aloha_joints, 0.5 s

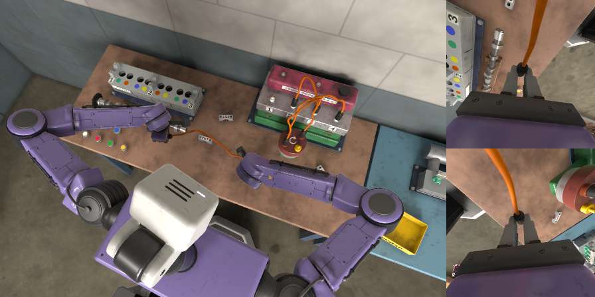R joints 89 30 71 124 35 103 -7, 377 -81 159, 22 -17 -96, 92 -29 26, 17. L joints 119 78 41 133 47 90 -43, 365 316 164, 3 12 -99, -94 -32 -7, 17. Torso joints 831. Base. Camera 102 -110 1206, 28 19 -94, 43 -90 -5
[2.077, 1.368, 0.714, 2.318, 0.825, 1.578, -0.742, 0.18, 1.562, 0.530, 1.243, 2.168, 0.606, 1.806, -0.119, 0.18, 0.831, 0.000, 0.000, 0.000]

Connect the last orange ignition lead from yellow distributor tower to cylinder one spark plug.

[1.955, 1.111, 0.996, 2.099, 1.227, 1.246, -0.541, 0.00, 1.512, 0.972, 1.363, 2.353, 0.591, 1.534, -0.015, 0.00, 0.828, 0.000, 0.000, 0.000]
